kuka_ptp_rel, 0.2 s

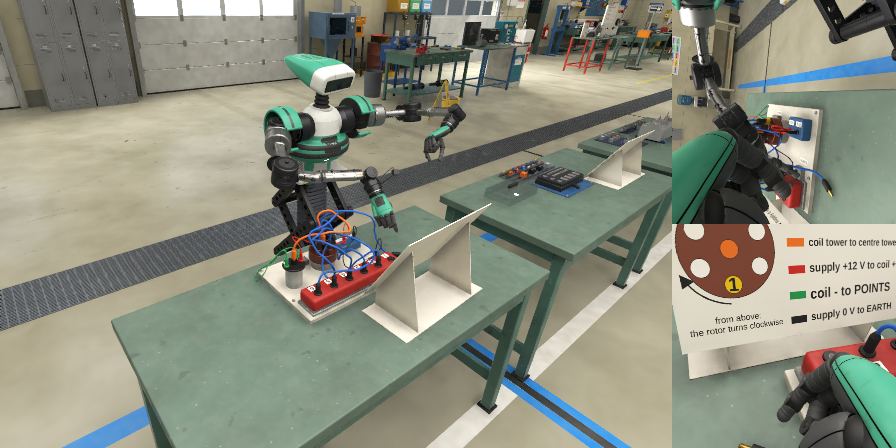R joints 79 33 -91 106 30 -78 126, 550 -29 125, 27 38 -89, 81 -59 -1, 15, tips 15 26 124, 15 69 125, 6 43 74, -10 40 66, -21 39 59. L joints 87 81 -69 99 136 -83 -114, 449 291 307, 47 -31 -82, 55 84 0, 16, tips 15 -25 124, 15 -69 125, 6 -43 74, -10 -40 66, -21 -39 59. Torso joints 281. Base. Camera 1501 -1133 917, -67 57 -48, 63 78 4

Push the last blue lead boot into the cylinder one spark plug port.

R: PTP_REL {A1 -2.64, A2 -0.49, A3 -2.38, A4 -3.73, A5 -3.46, A6 4.28, A7 1.45}
R: GRIP(15.3)
L: PTP_REL {A1 0.12, A2 0.02, A3 0.10, A4 0.02, A5 0.03, A6 -0.11, A7 0.12}
L: GRIP(15.8)
SET_torso({t1 -1.0})
